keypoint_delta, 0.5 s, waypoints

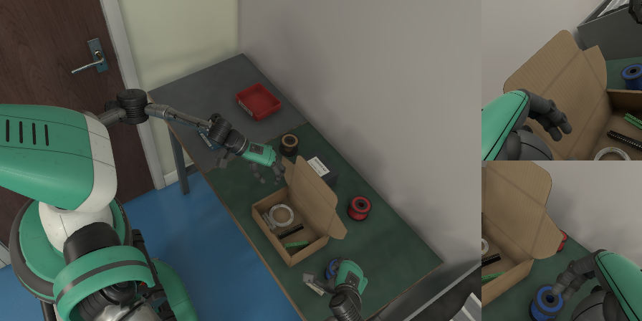R 253 1057 393, -15 95 27, 60 -14 79, 27, tips 15 25 124, 24 68 125, 6 68 125, -10 40 66, -22 39 60. L 97 1048 691, 27 95 -17, -95 29 12, 27, tips 15 -26 124, 24 -68 125, 6 -68 126, -10 -40 66, -22 -39 59. Base. Camera 1235, 1 81 59, 100 -1 0

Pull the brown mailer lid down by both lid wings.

R552472558464477540473485521t500499500m500500500l500500500 L521446623503478432494491467t500500500i500500500m500500500r500500500l501500500 B500500500
